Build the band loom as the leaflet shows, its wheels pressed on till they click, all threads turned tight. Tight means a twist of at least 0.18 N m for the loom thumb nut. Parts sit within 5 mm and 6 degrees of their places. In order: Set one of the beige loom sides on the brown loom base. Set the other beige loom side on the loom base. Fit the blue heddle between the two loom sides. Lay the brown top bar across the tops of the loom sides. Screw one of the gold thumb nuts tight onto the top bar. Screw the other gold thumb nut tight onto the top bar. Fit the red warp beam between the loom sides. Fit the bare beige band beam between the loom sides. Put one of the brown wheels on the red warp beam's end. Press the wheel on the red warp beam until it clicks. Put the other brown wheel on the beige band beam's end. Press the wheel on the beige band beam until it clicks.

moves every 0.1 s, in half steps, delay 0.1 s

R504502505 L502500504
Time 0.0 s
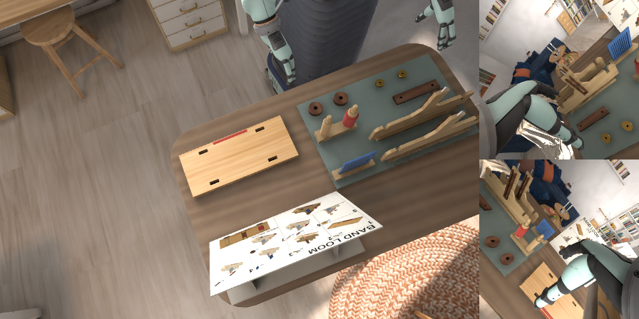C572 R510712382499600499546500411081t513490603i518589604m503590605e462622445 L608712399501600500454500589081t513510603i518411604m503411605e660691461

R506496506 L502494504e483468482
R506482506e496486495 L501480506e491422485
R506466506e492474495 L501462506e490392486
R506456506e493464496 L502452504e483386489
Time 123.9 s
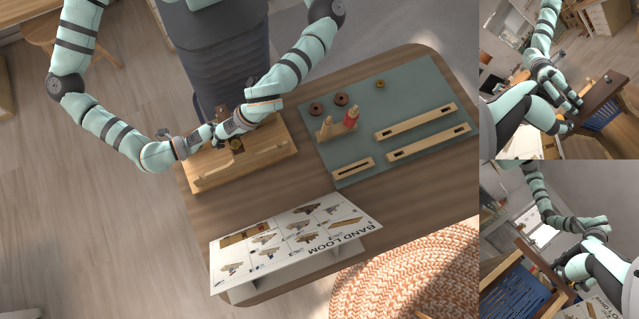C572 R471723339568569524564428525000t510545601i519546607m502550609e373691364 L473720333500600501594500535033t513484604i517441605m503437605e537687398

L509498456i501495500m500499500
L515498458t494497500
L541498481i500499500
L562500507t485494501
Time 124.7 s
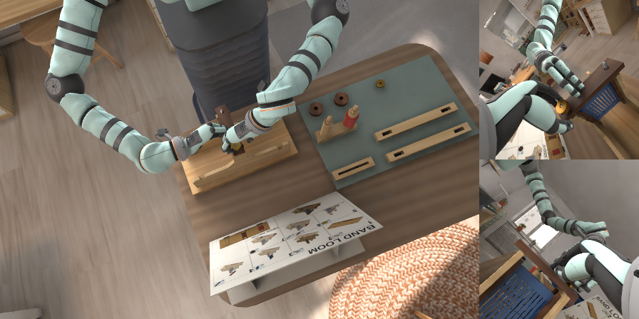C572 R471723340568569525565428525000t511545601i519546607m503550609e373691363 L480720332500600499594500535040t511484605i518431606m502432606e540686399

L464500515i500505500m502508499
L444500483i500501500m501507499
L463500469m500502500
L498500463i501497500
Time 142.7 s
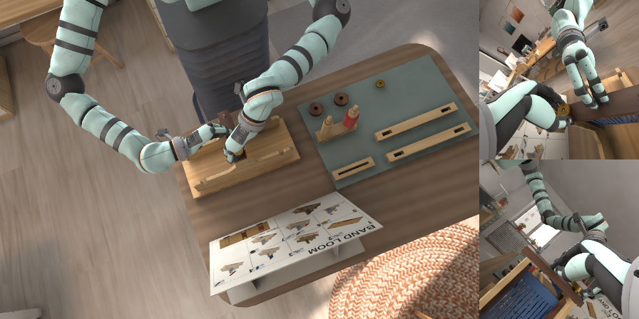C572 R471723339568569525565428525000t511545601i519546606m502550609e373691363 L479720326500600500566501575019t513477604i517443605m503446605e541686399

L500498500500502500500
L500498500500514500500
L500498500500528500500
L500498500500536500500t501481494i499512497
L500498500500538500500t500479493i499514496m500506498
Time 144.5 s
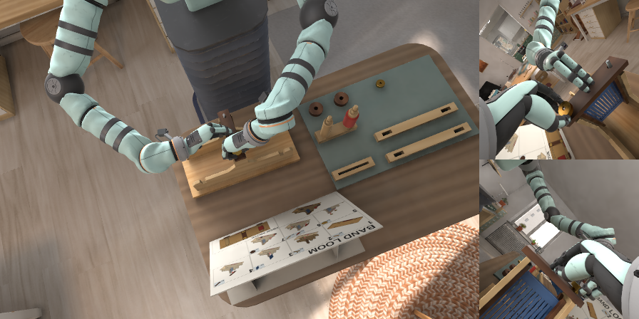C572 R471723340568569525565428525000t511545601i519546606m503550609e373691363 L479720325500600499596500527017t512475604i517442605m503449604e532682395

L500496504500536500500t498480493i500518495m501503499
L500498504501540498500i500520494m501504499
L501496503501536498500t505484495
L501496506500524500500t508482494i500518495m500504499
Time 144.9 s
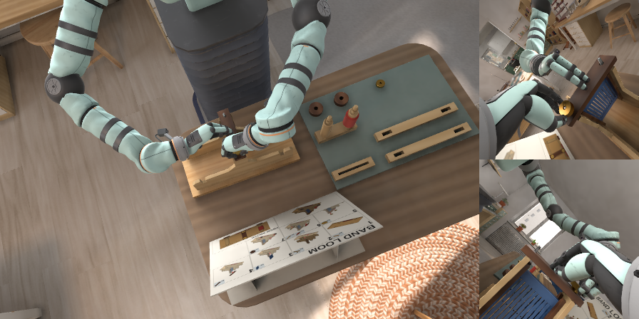C572 R471723340567569526564428525000t511545601i519546607m503550609e373691363 L479720325500600499600500507010t506470602i517442605m504452603e526678392

Li500517495m500503499
L506498506t509483494m500503499
Lt509483493i500518494
Lt509483493m500503499
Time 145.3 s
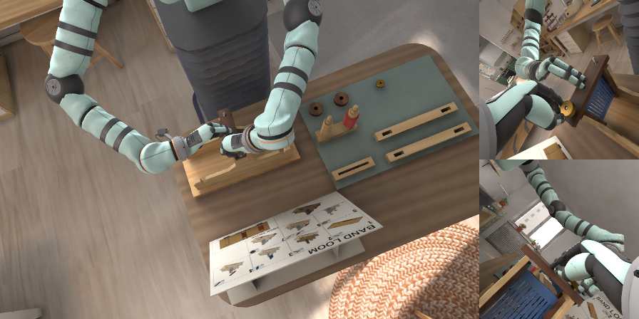C572 R471723340567569526565428525000t511545600i519547607m503551610e373691363 L479720325499600499600501497004t506467602i517445605m504455603e522676391

L502498501500500500500
hold
L502498504t508482493i499518494m500503500
hold
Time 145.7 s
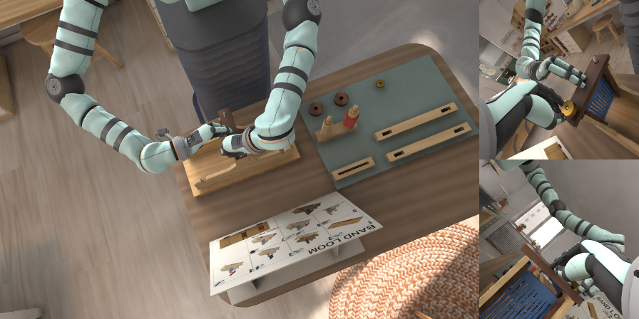C572 R471723340567569526565428525000t511545600i519547607m503551610e373691363 L479720325499600499600501497003t506467602i518446605m504456602e522675391

hold
Lt507486494i501516494m500506497
hold
hold
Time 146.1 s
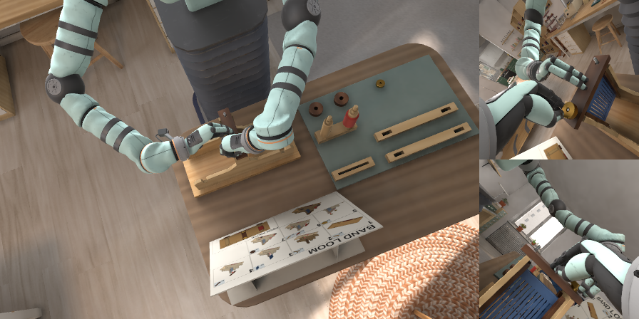C572 R471724340567569526565428525000t511546600i519547607m503551610e373691363 L478720325499600499600501496000t508461600i516450605m504454605e521675391

L508498505t506497499i499508497m500500499
L509500508499500497500t505515503i500494500m500489501
Lt505528504i500485500m500482501
L508500505501496498500t506531504i500483500m500483500
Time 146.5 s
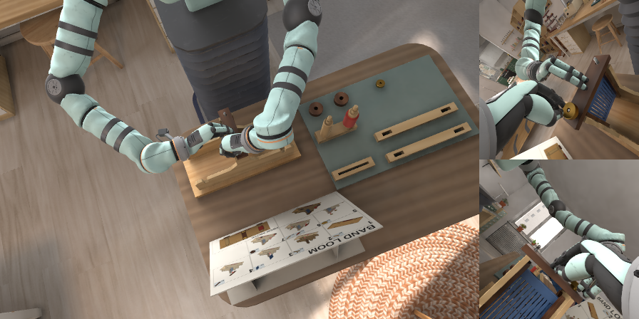C572 R471724340567569526565428525000t511546600i519548607m503552610e373691363 L478720325499600499600501496000t508459600i518450605m503451605e522676391

L509500504503474499500t507532504m500490500
L506504502503452499500t510525502i499495500m500496500
L503502499502444501500t504508500
L503500499502442501500t500497500
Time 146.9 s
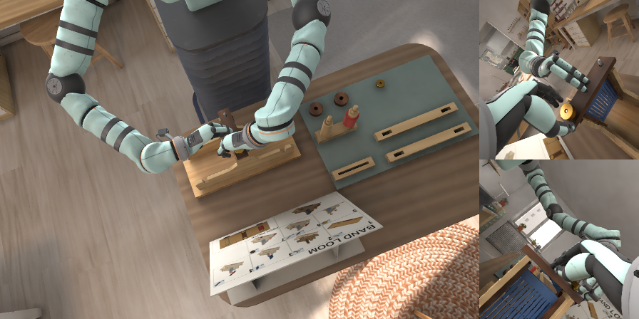C572 R471724340567570525565428525000t511546600i519547607m502552610e373691363 L479720326500600500599500515044t513491604i518434605m503435605e529680393

L502498501500442500500t498493501
L500498500500442500500t498494501
L500498500499442502500
L500498500499448502500
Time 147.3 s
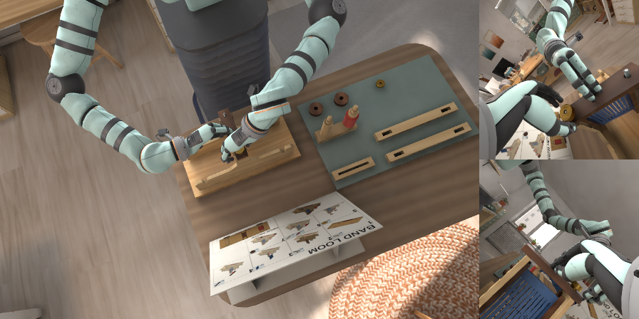C572 R471724340567570525565428525000t511546600i519547607m502552610e373691363 L479720326501600500583500556042t513489605i518434605m503435605e538684397

L502498501502468501500
hold
hold
hold
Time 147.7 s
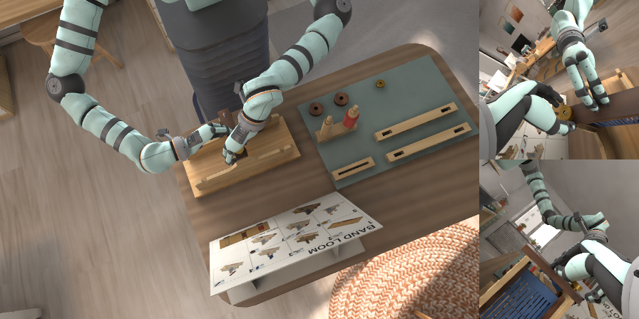C572 R471724340567570525565428525000t511546600i519547607m502552610e373691363 L479720326500600500566500575041t513487605i518434605m503435605e541685399

L503500502
L505500508500502500500
L505500508
hold
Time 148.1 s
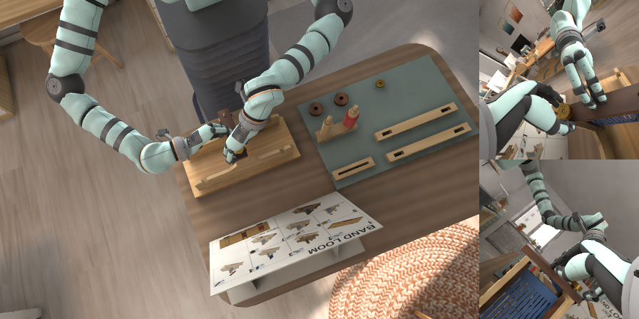C572 R471724340567570525565428525000t511546600i519547607m502552610e373691363 L480720327500600500566500575040t513487605i518434605m503435605e542686399

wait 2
Lt500495500i500505501m500505500
hold
Li500505500m500505500
Lt500495500i500507500m500506500
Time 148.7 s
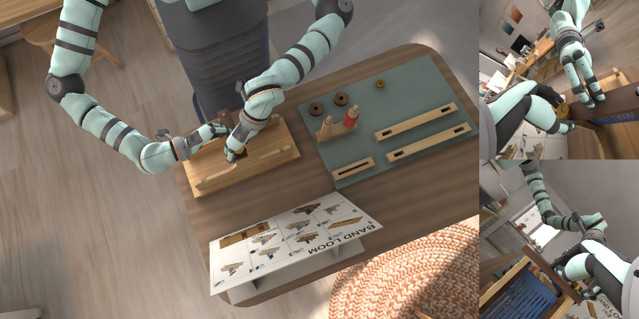C572 R471724339567570525565428525000t511546600i519547607m502552610e373691363 L480720327500600500566500575034t513485605i518437606m503438606e542686399

Lt500495500i500507500m500505500
Lt500495500i500506500m500506500
Lt500494499i500501499m500506499
Lt500494500m500506500
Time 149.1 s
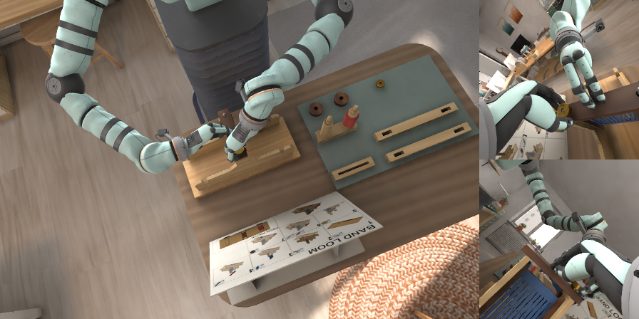C572 R471724340567570525565428525000t511546600i519547607m502552610e373691363 L480720327500600500566500575024t513479605i518442606m503444606e542686399

Lt500496499i500507499m500502499
Lt501487496i500513497m500504498
Lt501483494i499516496m501506497
Lt501481493i499517495m501507497
Lt501480493
Lt502480493i500517494m500507497
Lt502479492i499518494
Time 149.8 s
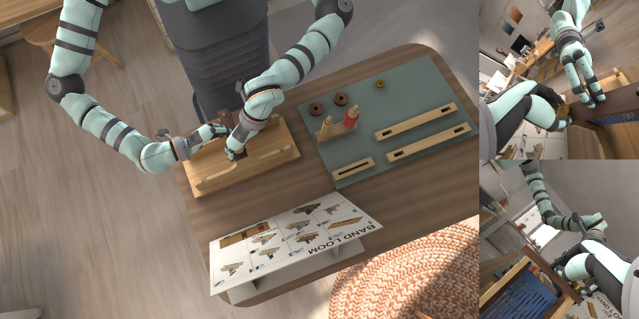C572 R471724340567569525565428525000t511546600i519547607m502552610e373691363 L480721327500600500566500575019t513476604i518443606m504446605e542686399

Lt502478492m500508497
Lt502477492i499519494
L503498499500508500500
L501498498500524500500
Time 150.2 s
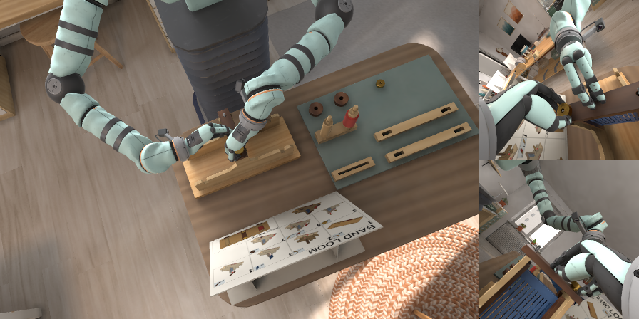C572 R471724340567569525565428525000t511546600i519547607m502552610e373691363 L480721327500600500567500574019t513476604i518443606m503446605e542686399

L500498500500536500500
L502498501500538500500
L502498501500530500500
hold
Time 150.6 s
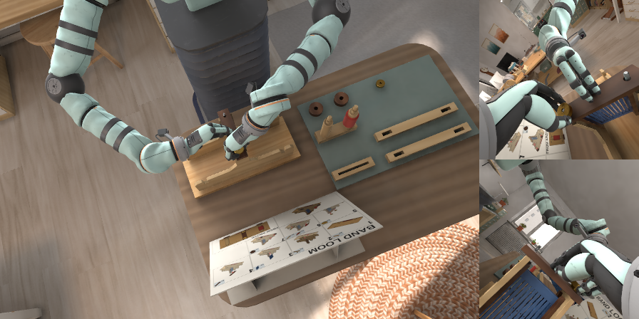C572 R471724340567569525565428525000t511546600i519547607m502552610e373691363 L480720327500600500583500555019t512477604i519444606m503447605e540685398

hold
L502498501500500500500t504477491
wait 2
L502498501500516500500
L502498501500534500500
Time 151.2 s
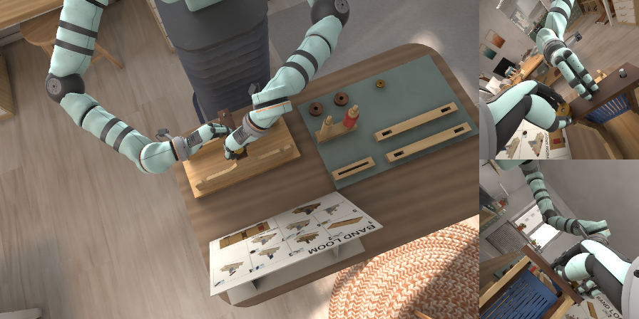C572 R471724340567569525565428525000t511546600i519547607m502552610e373691363 L480721327500600500586500551019t513476604i519444606m503447605e539685398

L500498500500538500500
L500498500500536500500
L502498501500522500500
hold
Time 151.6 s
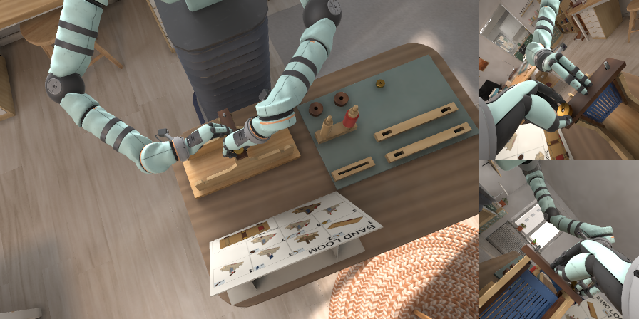C572 R471724340567569525565428525000t511546600i519547607m502552610e373691363 L480721327499600500597501526019t513477604i519444606m503447605e534683395

hold
L502498501500516500500
L502498501500532500500
L500498500501538498500
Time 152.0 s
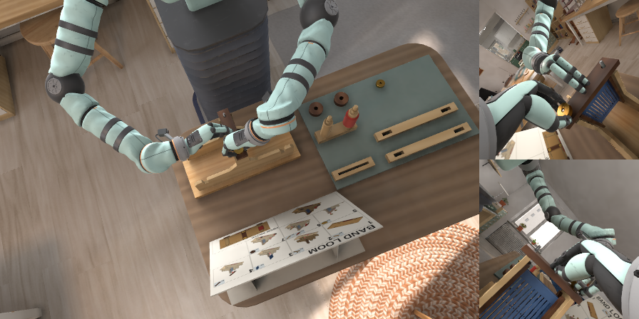C572 R471724340567570525565428525000t511546600i519547607m502552610e373691363 L480721327499600500599501516019t513477604i519444606m503447605e532682395

L502498501499536497500
L501498503500522500500
hold
hold
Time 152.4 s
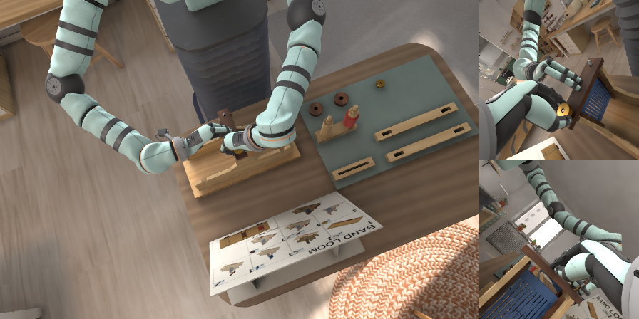C572 R471724340567569526565428525000t511546600i519547607m502552610e373691363 L480721327499600500600501496019t513477604i519444606m503447605e524677392

L502498501498500499500t503482494i498514495m501505498
L502498501497500498500t501494499i499505499m500502500
Lt500501500i500499500m500499500
L502498501500494500500t500501500i501499500m500499500
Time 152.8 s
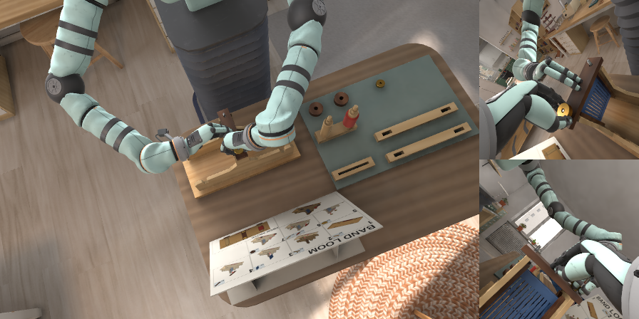C572 R471724340567569525565428525000t511546600i519547607m502552610e373691363 L480720327500600499600500495020t513478604i518443606m503446605e525677392

L503498499502474501500t500501500i501498500m500498500
L503498499502454501500t500502500i500498500m500498500
L503498502502444501500t500505500i500494500m500494500
L503500502500442500500t500509499i499491499m500490499
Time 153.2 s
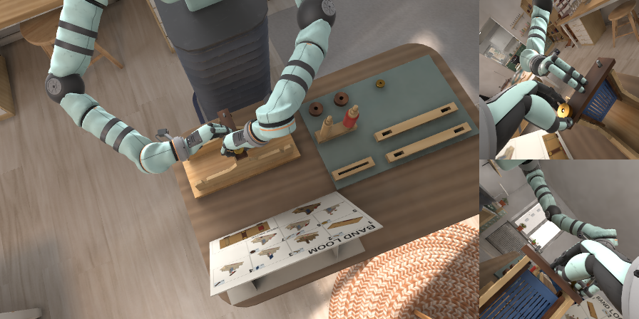C572 R471724339567569525565428525000t511546600i519547607m502552610e373691363 L480720327500600500598500520025t513480605i519441606m503444606e531681394

L502498501500442500500t500507500i499493499
L500498500500442500500t500504500i499497499m500494500
L500498500499444502500
L502498501501448503500
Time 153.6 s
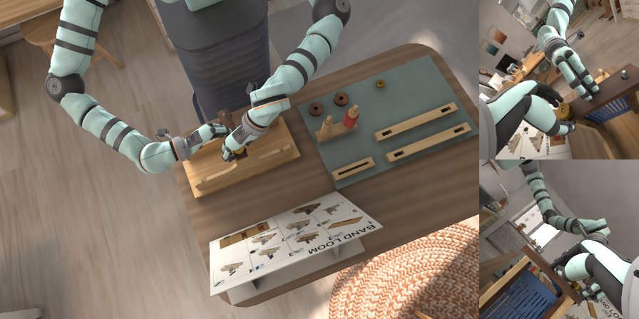C572 R471723340567570525565428525000t511546600i519547607m502551610e373691363 L480720327501600500580500560041t513487604i518434605m503434605e540684398

L503498499502468501500
L501498498500488500500
hold
hold
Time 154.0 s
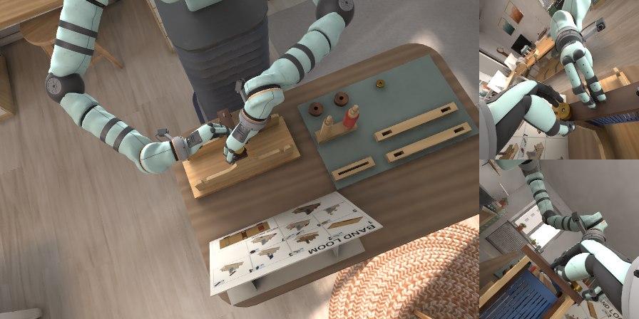C572 R471723339567570525565428525000t511546600i519547607m502551610e373691363 L480720327500600499566500575041t513487604i518434605m503434605e542685399

Lt500497500i500503500m500503500
Lt500495500i500505500m500505500
Lt500495500m500505500
Lt500495500i500504500m500505500
Lt500496500i500504500m500505500
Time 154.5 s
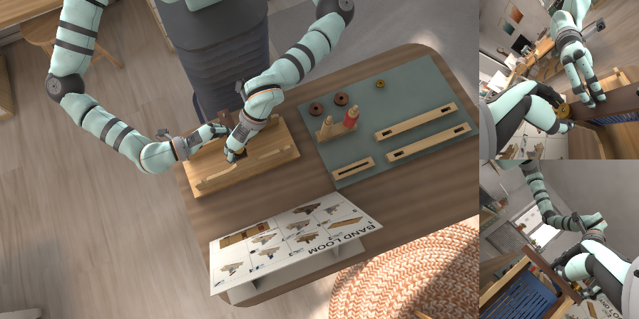C572 R471723339567570525565428525000t511545600i519547607m502551610e373691363 L480720327500600500566500575032t513483604i518439605m503439605e543685399

Lt500496500i500504500m500505500
Lt500496500i500504500m500505500
Lt500496500i500499500m500505500
Lt500496500m500505500
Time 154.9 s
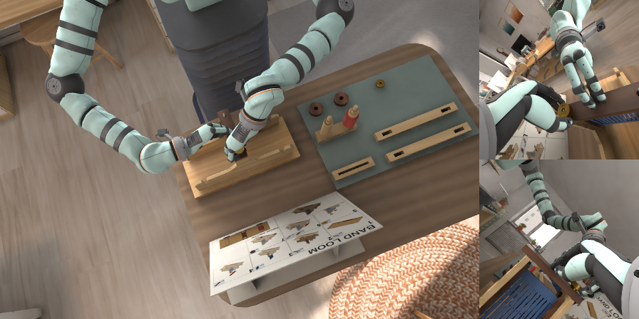C572 R471723339567570525565428525000t511546600i519547607m502551610e373691363 L480720327500600500566500575024t513479605i518442605m503444605e542685399

Lt500497499i500503499m500501499
Lt501489497i499508498m501503498
hold
Lt501487496i499509498m500504498
Lt501486496i500510498m500505498
Lt502485495i500511497
Lm501506498
hold
L500498500500504500500
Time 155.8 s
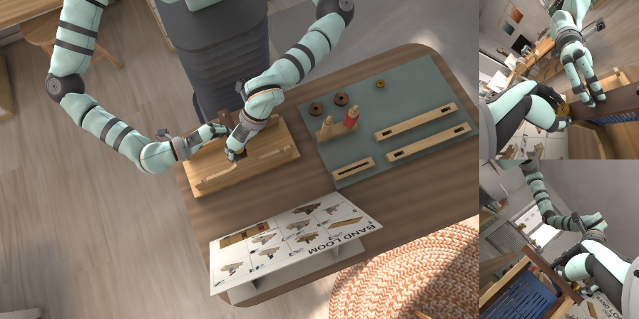C572 R471723339567570525565428525000t511545600i519547607m502551610e373691363 L480720327500600500566500575020t512476604i518442605m503446605e543685399

L502498501500518500500
L502498501500530500500
L500498500500536500500
L499498502500536500500t501483495i499513497
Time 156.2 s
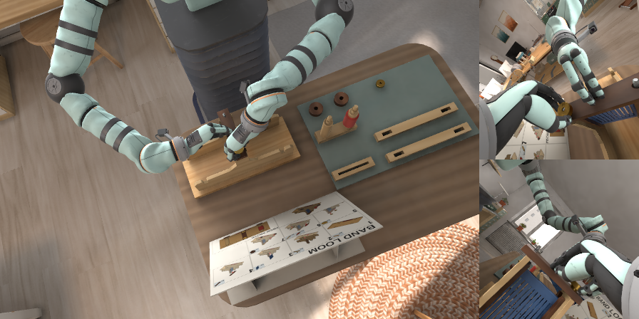C572 R471723340567569525565428525000t511545600i519547607m502551610e373691363 L480721327500600499575500566019t514476604i518442605m504446605e542685399

L501498503500522500500t501480494i499514496m500506498
L502498501502508501500t501478492i499516495m500507497
hold
L499498502500500500500
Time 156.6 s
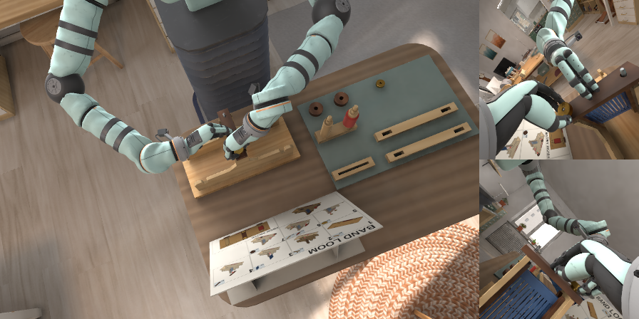C572 R471723340567569525565428525000t511545600i519547607m502551610e373691363 L480720326500600500585500552019t514476604i518442605m503447605e540684398

hold
L501498503500502500500
L502498501500516500500
L500498500500530500500
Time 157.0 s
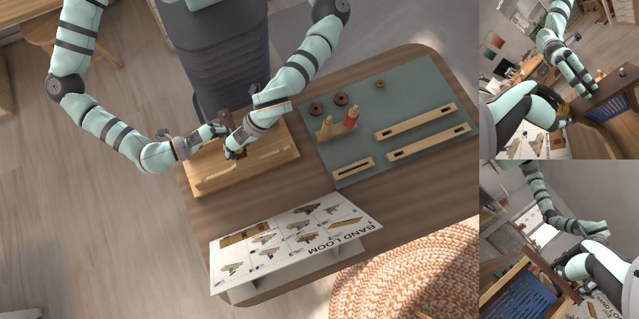C572 R471723340567569525565428525000t511545600i519547607m502551610e373691363 L480720327500600500586501551018t513476604i518442605m503447605e540684398

L500498500500536500500
L501498503500536500500
L501498503500524500500
hold
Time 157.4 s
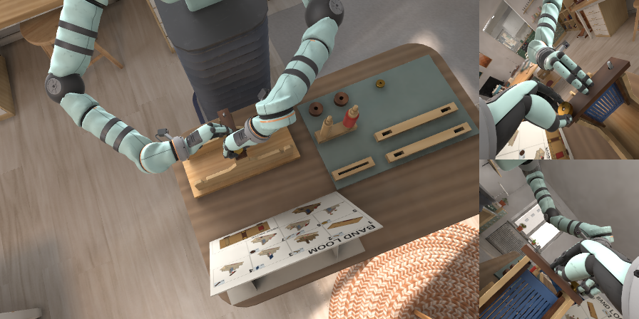C572 R471723340567569526565428525000t511545600i519547607m502551610e373691363 L480720326499600499596501529018t515475604i517442605m503448604e535682396

Lt498480493i500517495m501505499
hold
L501498503501504498500
L501498503501518498500
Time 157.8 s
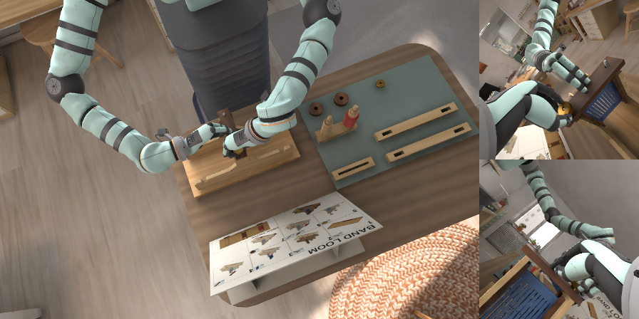C572 R471723340567569526565428525000t511545600i519547607m502551610e373691363 L480720326499600500597501525018t516475604i518442605m503448605e534682395

L501498503500532500500
L501500503500538500500t496480492m501505497
L501500503501536498500
L502498504501522498500
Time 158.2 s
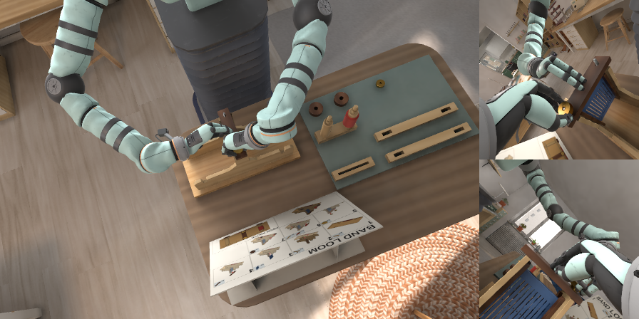C572 R471723340567569526565428525000t511545600i519547607m503551610e373691363 L480720326499600500600501503018t517475604i517442605m503448604e528679393

L502498504
L502498504500504500500t493479492m500503499
hold
hold
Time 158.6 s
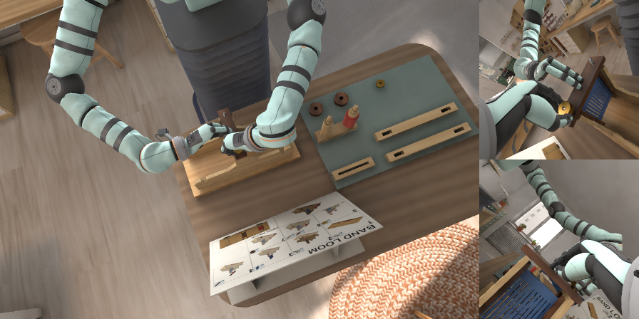C572 R471723340567569526565428525000t511546600i519547607m503551610e373691363 L480720326499600500600501496017t513474603i517441605m503449604e524676391

L502498501500500500500t501482494i500518494m501503499
hold
Lt504483494
hold
L502498501500500500500
hold
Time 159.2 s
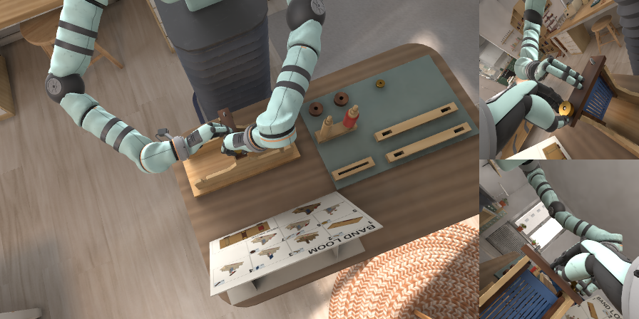C572 R471723340567569526565428525000t511546600i519547607m503551610e373691363 L480720326499600499600501496015t510473603i517442605m504449604e524676391

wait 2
Lt504483494
Lt502492498i500508498m500501500
Lt499500500i500499500m500499500
Lt500501500
Lt500501500i500498500m500498500
Lt500502500i500498500m500498500
Lt500503500i500497500m500497500
Lt502511500i500492500m500487500
Li500493500m500485500
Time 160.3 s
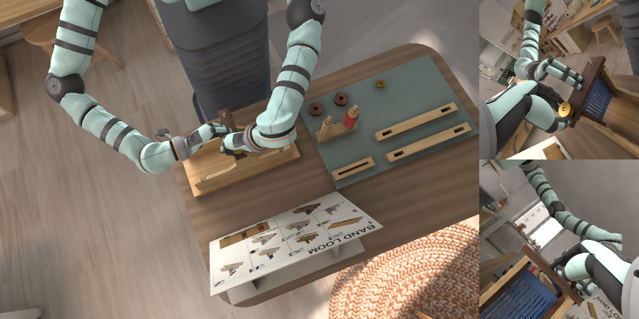C572 R471723340567569525565428525000t511545600i519547607m502551610e373691363 L480720326499600499600501496023t509478604i517438605m504446605e524676391

Lt502508500i500496500
Lt502503501i500501500m500496501
Lm500501501
hold
hold
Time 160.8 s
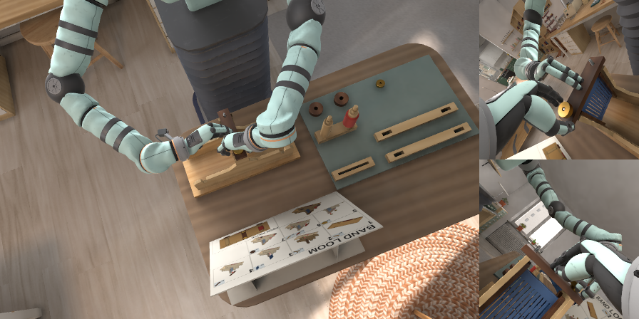C572 R471723340567569525565428525000t511545600i519547607m502551610e373691363 L480720326499600499600501496040t512487605i517434605m504433606e524676391

L502498501500496500500t500499500m500501500
L501498503501472498500i500501500m500501500
L501498506501446498500
L500500507500434500500
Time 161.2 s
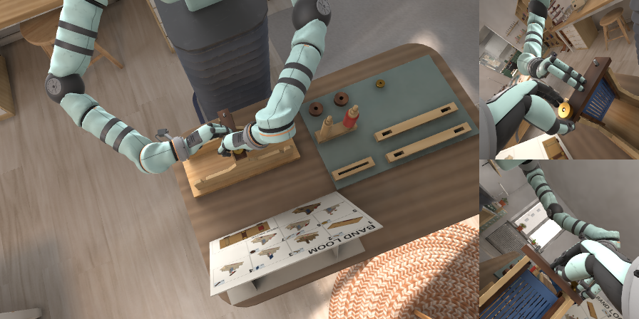C572 R471723339567569525565428525000t511545600i519547607m502551610e373691363 L480720326500600500599500512039t513486605i517435605m504435606e528678392

L498498506501438503500
L498498503501462503500
hold
hold
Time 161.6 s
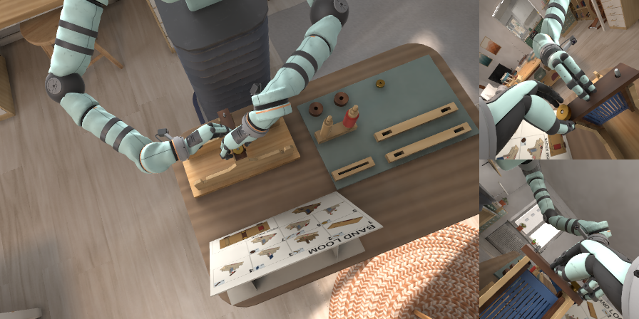C572 R471723340567570525565428525000t511545600i519547607m502551610e373691363 L479720327500600500589500546038t513486605i517435605m504435606e539684397

hold
Lt500495500i500505500m500506500
hold
Lt500495500i500505500m500506500
Lt500495500i500506500m500506500
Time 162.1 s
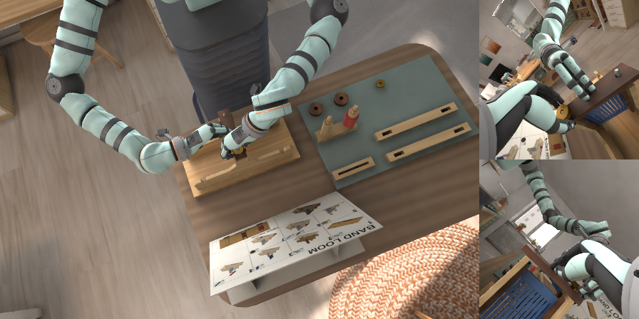C572 R471723339567569525565428525000t511545600i519547607m502551610e373691363 L479720327500600500589501546032t513483605i517438605m504439606e539684397

Lt500495500i500505500m500506500
Lt500495500i500506500m500506500
Lt500499499i500501499m500502499
Lt501487496i500508497m500505497
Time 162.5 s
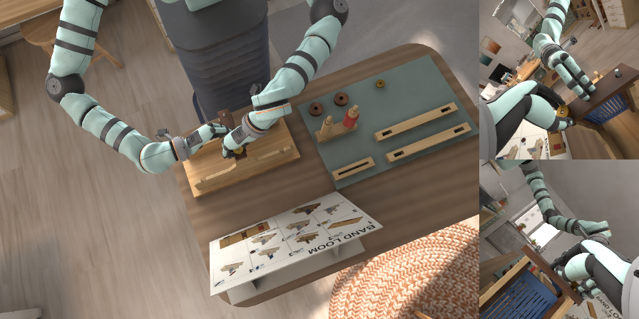C572 R471723339567569525565428525000t511545600i519547607m502551610e373691363 L479720327499600500589501546023t513480605i518443605m504444606e539684397

Lt502475491i500515495m500508496
Lt503468486i499520492m500512495
Lt503470487
Li499520492
Lt501474490i500518494m501511496
Lt501471488i500520493m501512496
Lt500478492i500515495m501510497
L503498499500508500500t499480493i500514496m500509497
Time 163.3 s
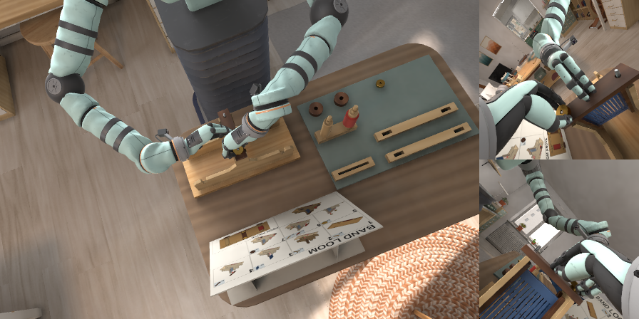C572 R471723339567569525565428525000t511545600i519547607m502551610e373691363 L479720327499600500589501546019t514476604i517445605m504445606e539684397

L503498499500524500500i500514495
L503498499500526500500t499476491i499516494m500510496
L502498501500514500500t498474489i499519493m501511495
Lt498471488i499520492m501511495
